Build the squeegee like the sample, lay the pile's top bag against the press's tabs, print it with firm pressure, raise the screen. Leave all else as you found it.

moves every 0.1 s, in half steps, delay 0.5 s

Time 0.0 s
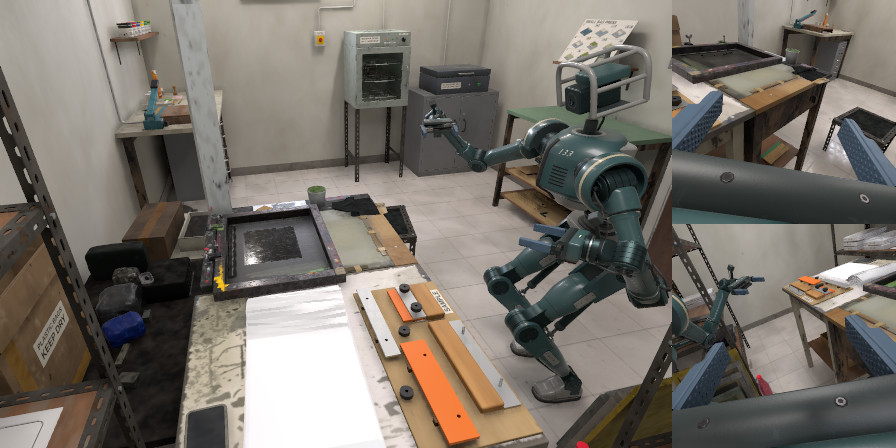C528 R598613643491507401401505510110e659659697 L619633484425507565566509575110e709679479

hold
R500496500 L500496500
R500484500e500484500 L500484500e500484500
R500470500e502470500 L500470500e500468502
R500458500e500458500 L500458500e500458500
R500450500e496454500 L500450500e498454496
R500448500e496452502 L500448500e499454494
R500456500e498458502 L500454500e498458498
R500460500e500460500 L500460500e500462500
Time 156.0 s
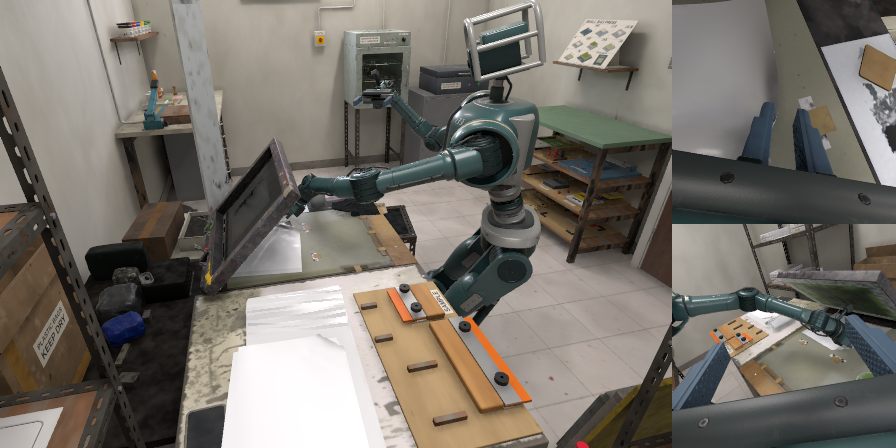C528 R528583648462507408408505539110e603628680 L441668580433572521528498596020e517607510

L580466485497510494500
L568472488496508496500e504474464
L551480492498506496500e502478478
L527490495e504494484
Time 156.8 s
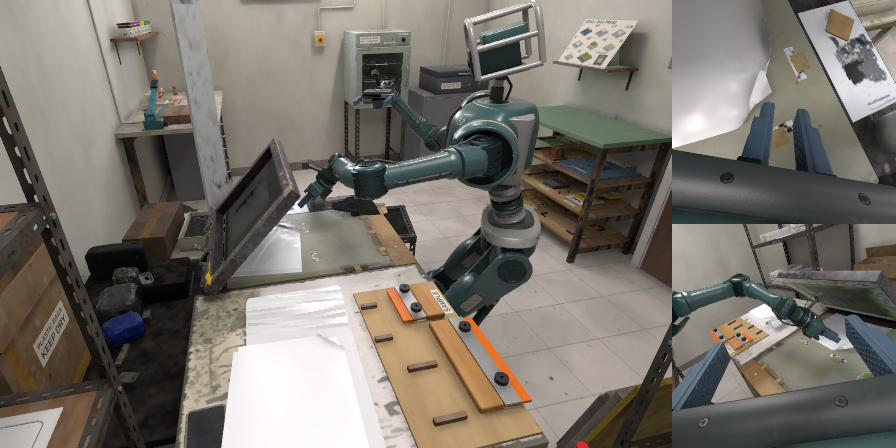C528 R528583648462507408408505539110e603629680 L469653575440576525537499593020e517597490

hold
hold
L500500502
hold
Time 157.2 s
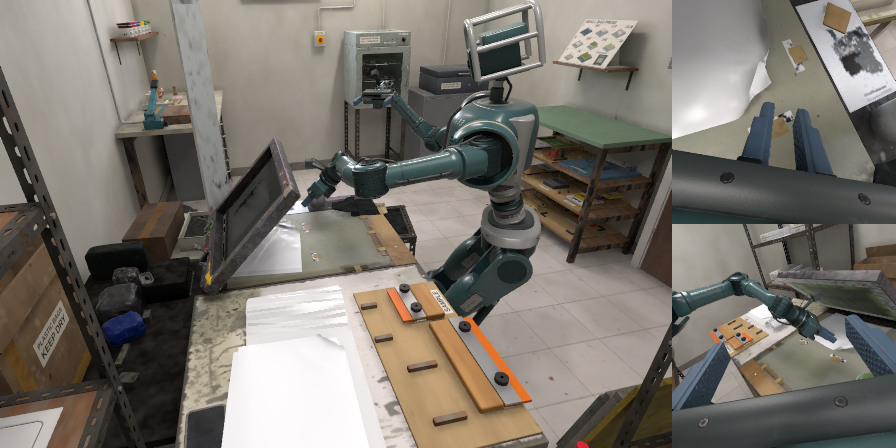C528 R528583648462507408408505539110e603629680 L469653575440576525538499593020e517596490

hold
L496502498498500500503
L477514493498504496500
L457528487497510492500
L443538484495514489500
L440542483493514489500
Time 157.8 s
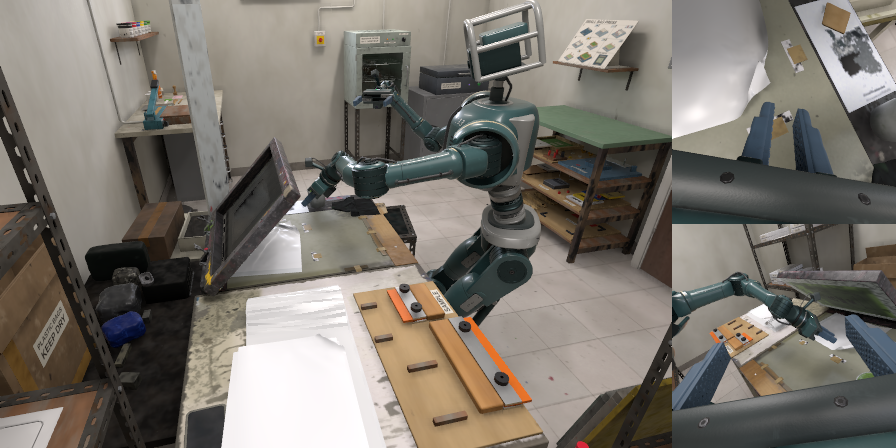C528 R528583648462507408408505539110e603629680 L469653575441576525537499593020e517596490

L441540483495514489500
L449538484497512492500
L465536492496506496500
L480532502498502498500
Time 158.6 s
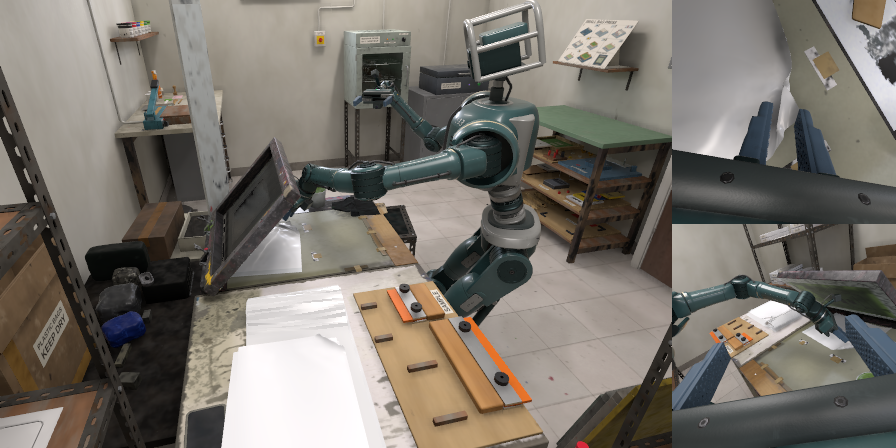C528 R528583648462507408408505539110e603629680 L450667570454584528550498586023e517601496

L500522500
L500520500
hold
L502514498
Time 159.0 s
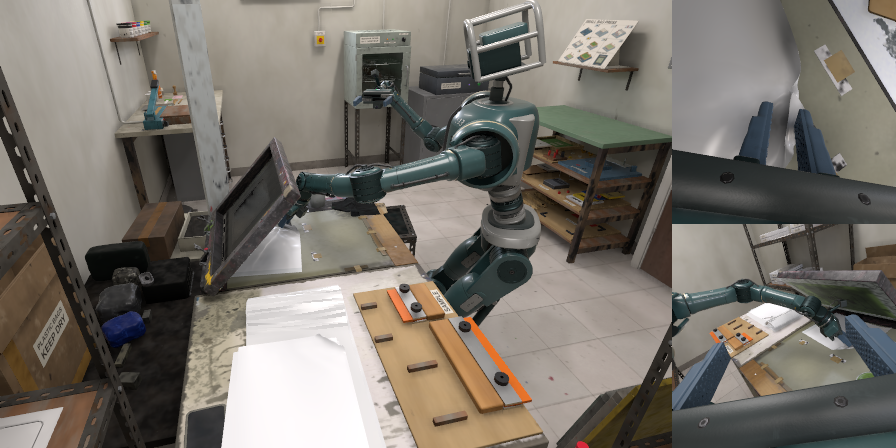C528 R528583648462507408408505539110e603629680 L449673571455585528551498586023e517604499

hold
hold
hold
L504514500498500498535
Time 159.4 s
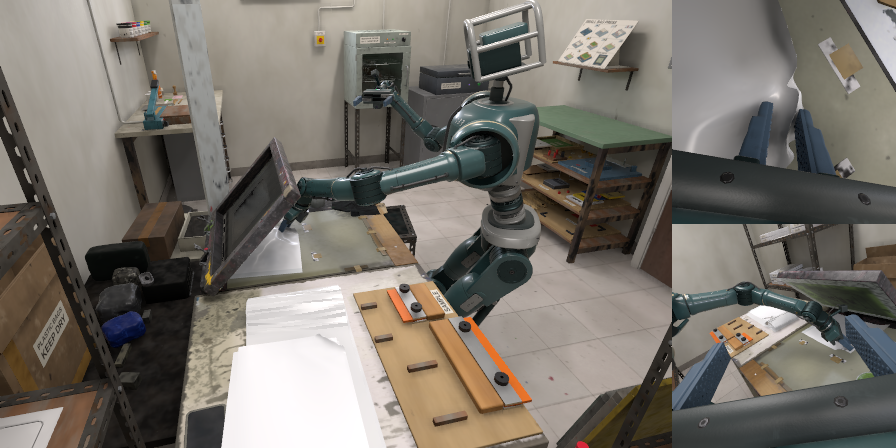C528 R528583648462507408408505539110e603629680 L449676571454584528550498586023e517606499

L509514509
L512514517
L512514515
L509514511
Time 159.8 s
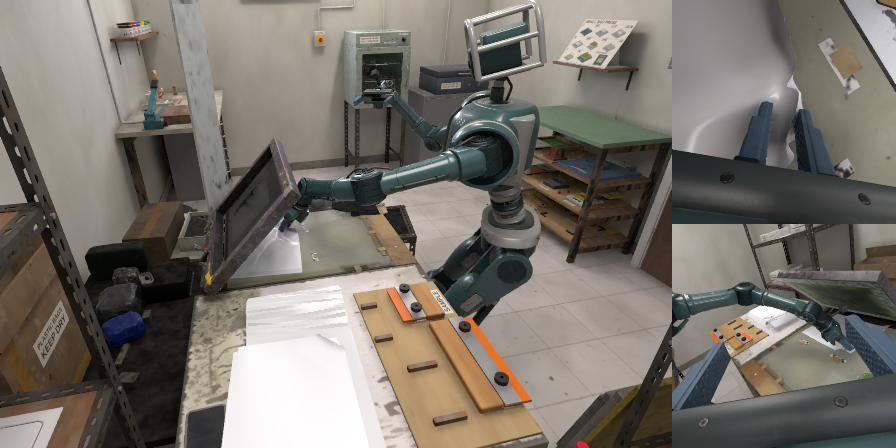C528 R528583648462507408408505539110e603629680 L449676571454584528551499586023e517606499

L506514505
hold
L504514500
hold
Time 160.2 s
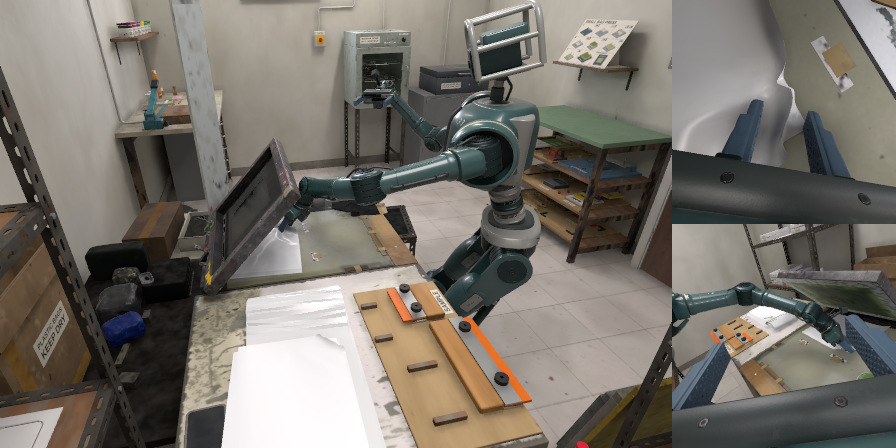C528 R528583648462507408408505539110e603629680 L450676574454584528551499586049e517606501

hold
L504514500498500498500
L504514500496500500500
L504514500496500500500
hold
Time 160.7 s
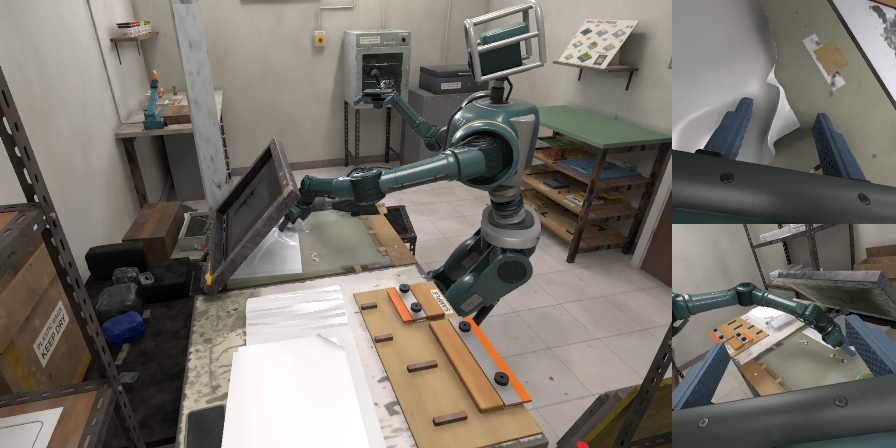C528 R528583648462507408408505539110e603629680 L451676575453584527550500586058e517606502

hold
hold
hold
hold
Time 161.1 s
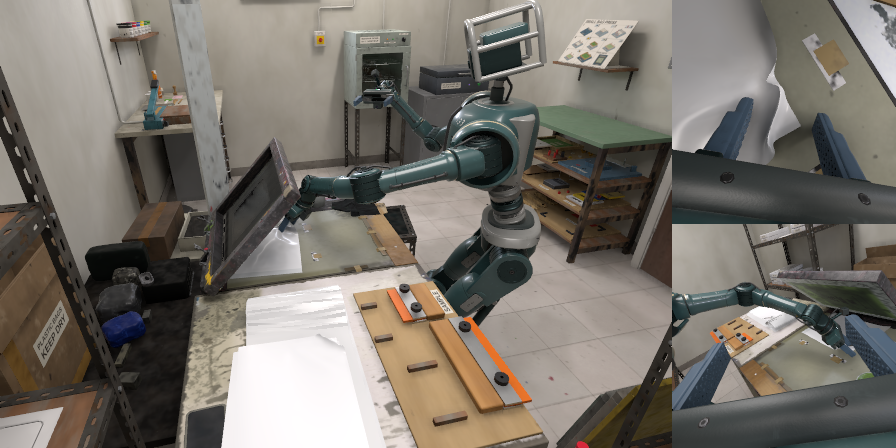C528 R528583648462507408408505539110e603629680 L451676575452584526550502586057e517606502

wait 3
L504494500
L504476500
L500474500
hold
hold
L500500500
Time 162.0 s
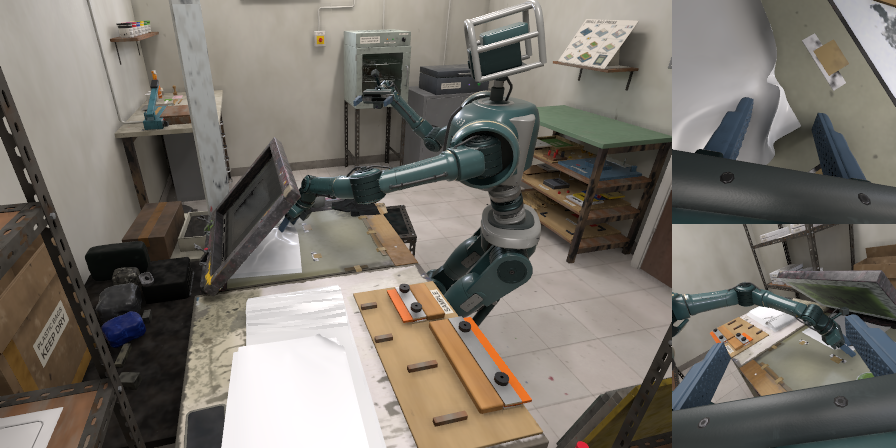C528 R528583648462507408408505539110e603629680 L451676575453585526550502586058e517605502

L498498498500500500472
L491496489
L484496482
L487500487
L495506493
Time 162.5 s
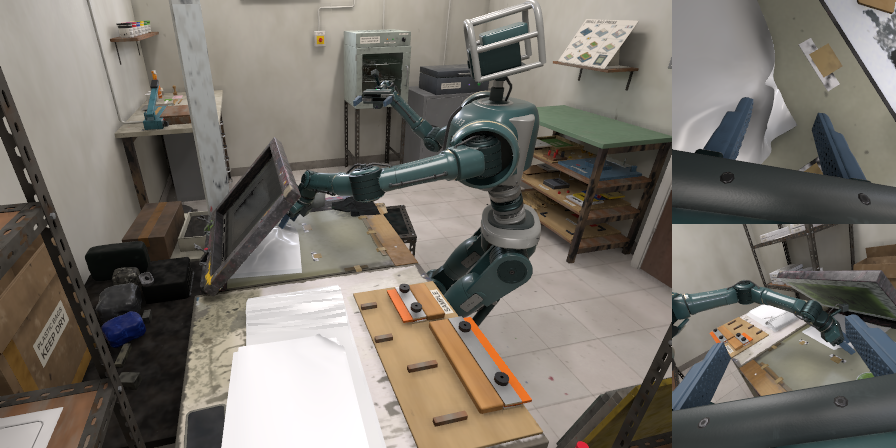C528 R528583648462507408408505539110e603629680 L451673575453585525550502586058e516604501

L500516500
L500522500
L500524502
L500522500
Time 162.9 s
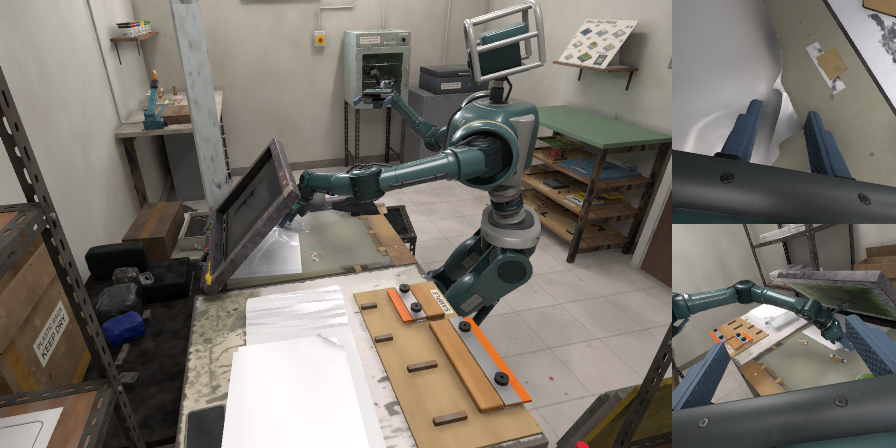C528 R528583648462507408408505539110e603629680 L449672572453585525550502586032e516604500

hold
L502516498
hold
hold
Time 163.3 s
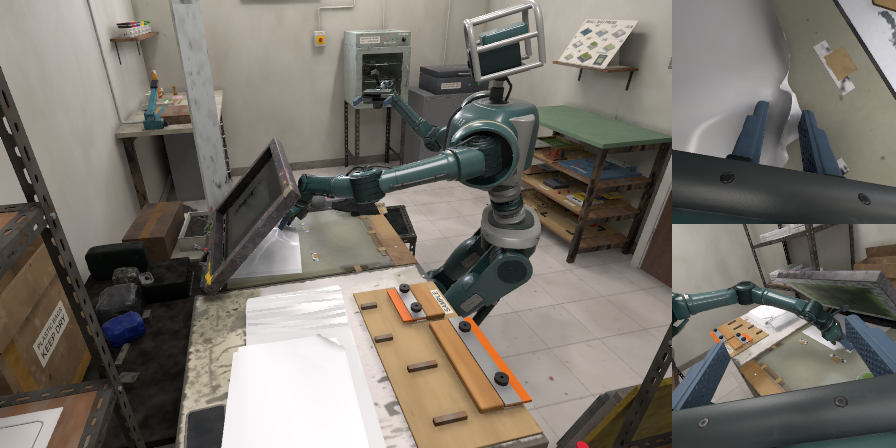C528 R528583648462507408408505539110e603629680 L449676572453585526551502586030e517606501

L507516507498500498528e499498510
L512514515496500498500
L512514515
L509516509
L506516503
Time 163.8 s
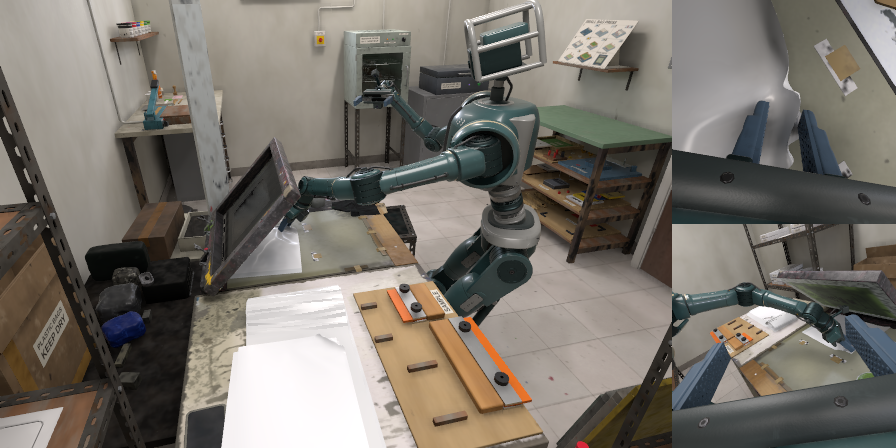C528 R528583648462507408408505539110e603629680 L449676572453584526550501586030e517606501

hold
hold
hold
hold
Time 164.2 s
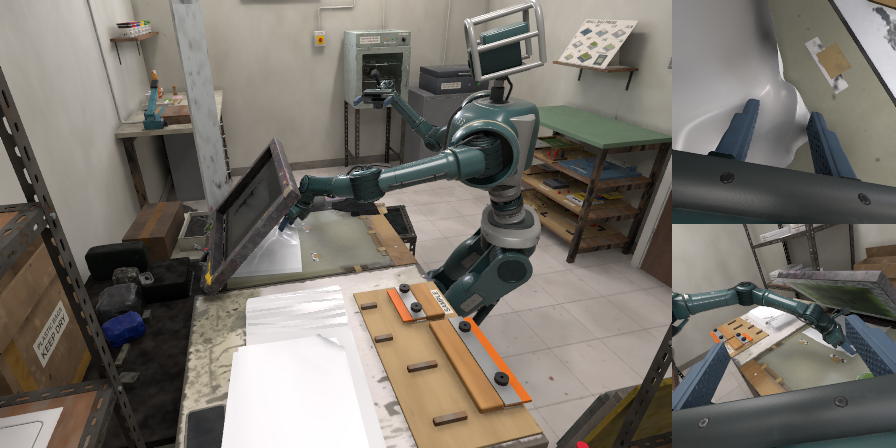C528 R528583648462507408408505539110e603629680 L450676575453584526550502586057e516605503

hold
hold
hold
L508516505496498500511
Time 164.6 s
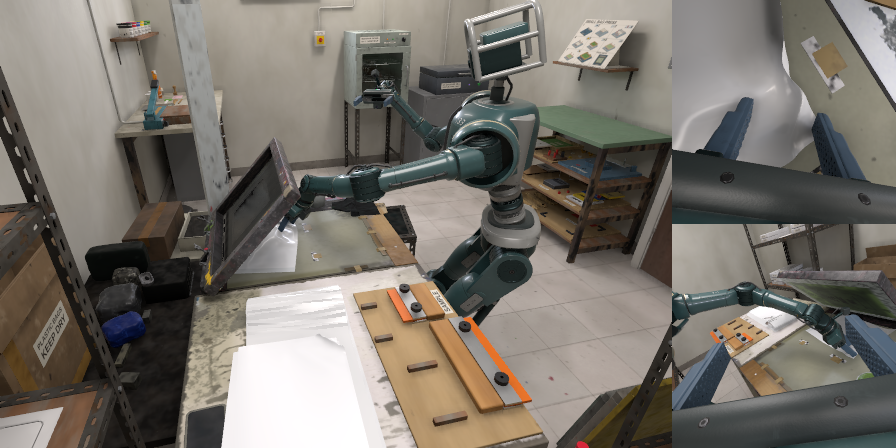C528 R528583648462507408408505539110e603629680 L450676576453584526550501586057e516605503

L513516512496496500500
L514516516
L513516513496498498500
L509516507
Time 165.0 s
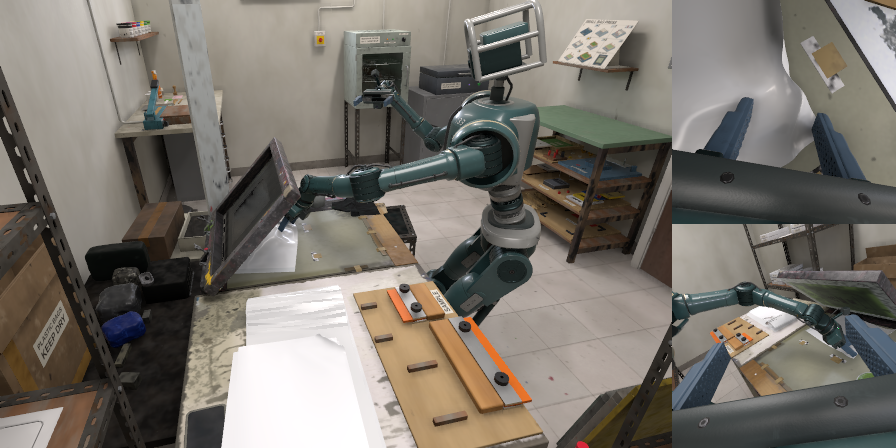C528 R528583648462507408408505539110e603628680 L450676576453584526550501586057e516605503

hold
hold
hold
hold
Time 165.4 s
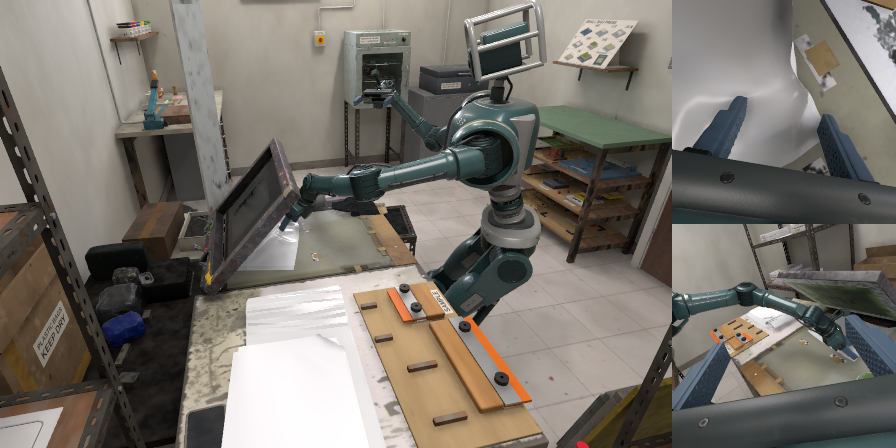C528 R528583648462507408408505539110e603628680 L452676579452584525548501588068e516605505

hold
hold
hold
hold
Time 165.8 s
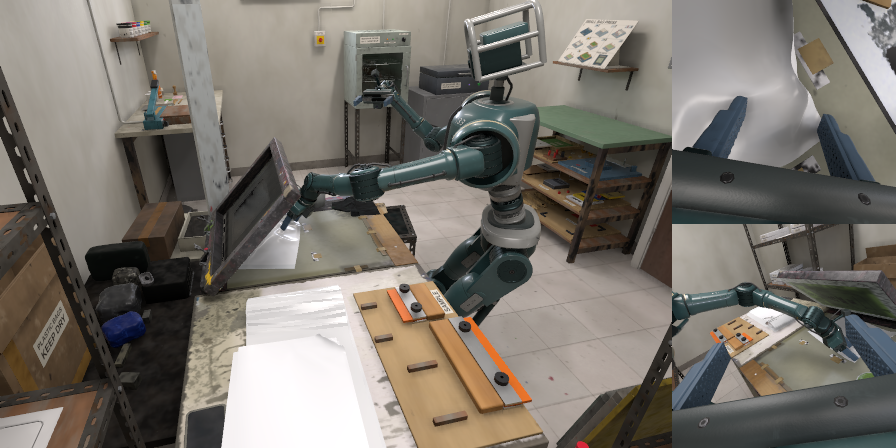C528 R528583648462507408408505539110e603628680 L453676579452584525548501588068e516605505

hold
L500516498496496500500
L498516496496490500500
L497516492496484498500
L497516490496482498500
L495516489496480500500
L495516491496482500500
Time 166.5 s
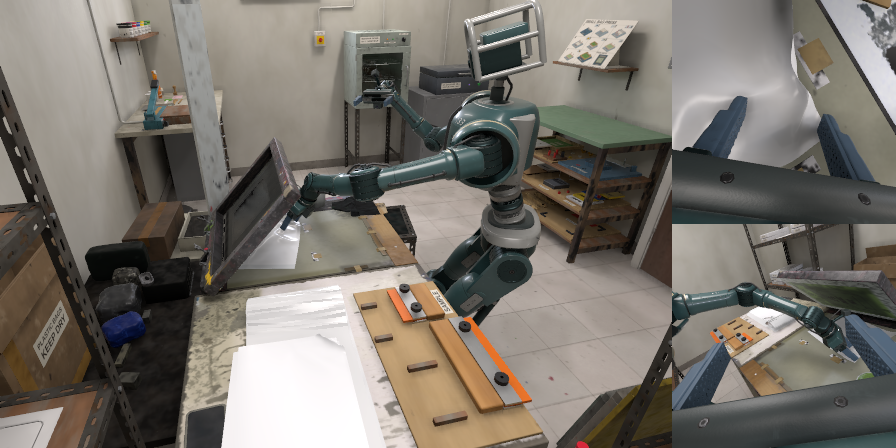C528 R528583648462507408408505539110e603628680 L452676579451584524546501589068e516605506

L497516492496484500500
L497516492496488498500
hold
L500516496496496500500
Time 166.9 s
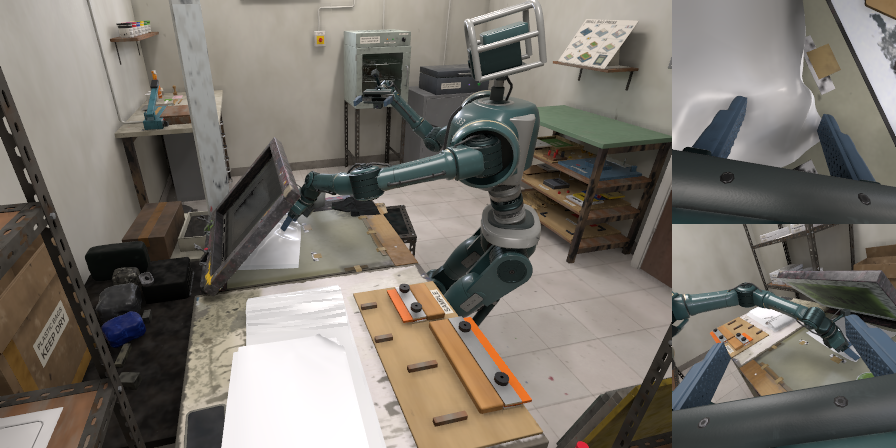C528 R528583648462507408408505539110e603628680 L452676578449584519536501593068e516606507

hold
hold
L500504496
L502492496496500498500
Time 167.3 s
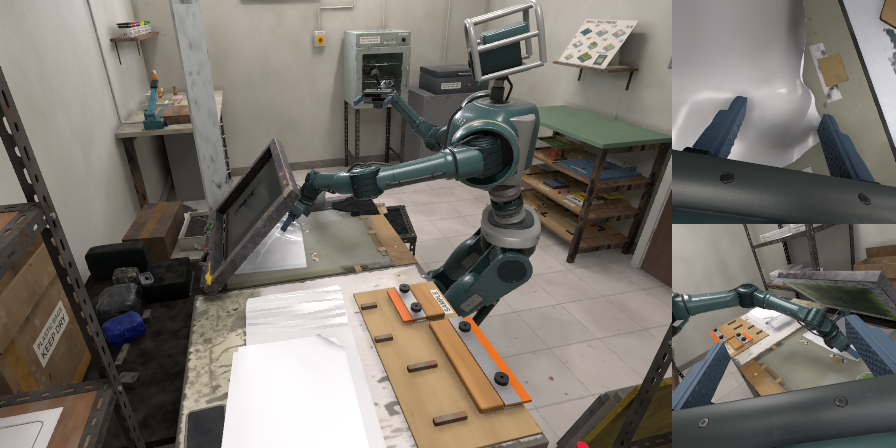C528 R528583648462507408408505539110e603628680 L451676577448584514528501596068e516606509

L504472498
L510452499
L523444495502496504500
L539446492503490506500
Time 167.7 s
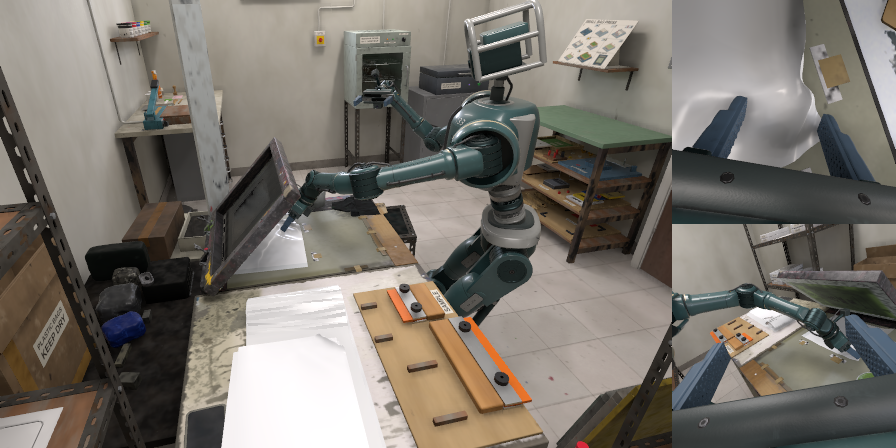C528 R528583648462507408408505539110e603628680 L451676577448584514527501596068e516606509

L553444490503486508500
L562444489505484511500e500468468
L556454488505486509500
L541468491503490506500
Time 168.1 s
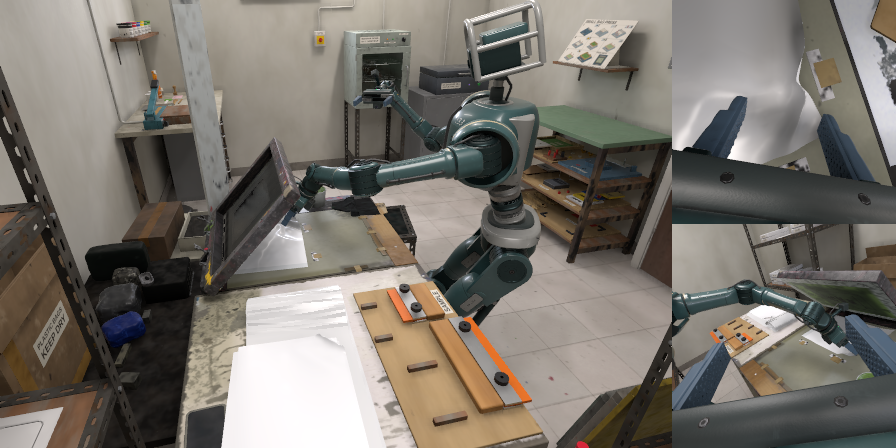C528 R528583648462507408408505539110e603628680 L455666576446584512525502597068e516601505

L521482494502494502500
hold
L500500500
hold
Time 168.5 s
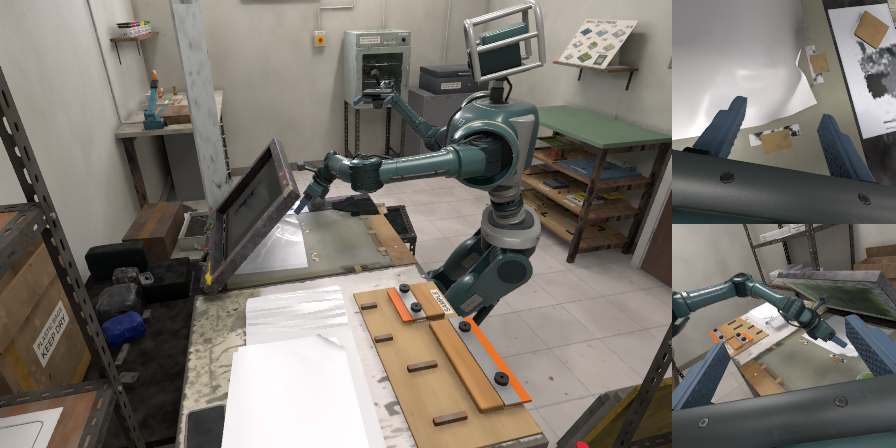C528 R528583648462507408408505539110e603629680 L467655574440579509515500599068e516595498

L498502502500502500500
L487510509500520504500
L472520517501542506500
L459526522503558506500
L457528525505568509500
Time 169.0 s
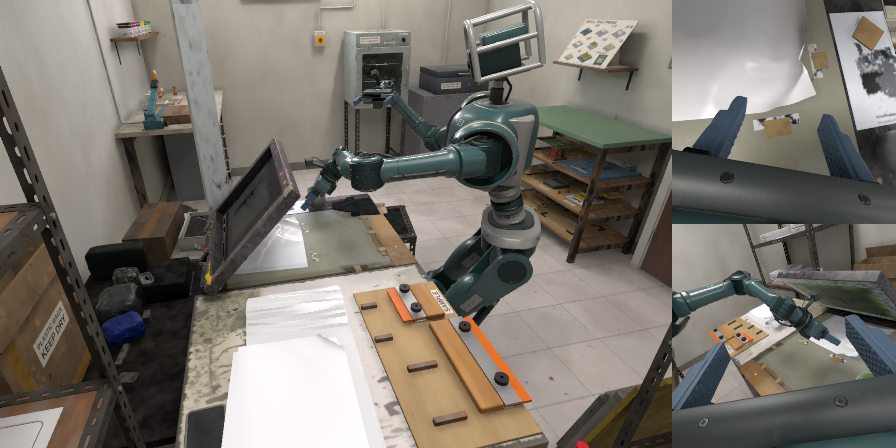C528 R528583648462507408408505539110e603629680 L469653573439579508513500599068e516595497

L461526522505562509500e503504488
L470524519503554508500e497490506
L472518517503548506500
L474516513503542506500
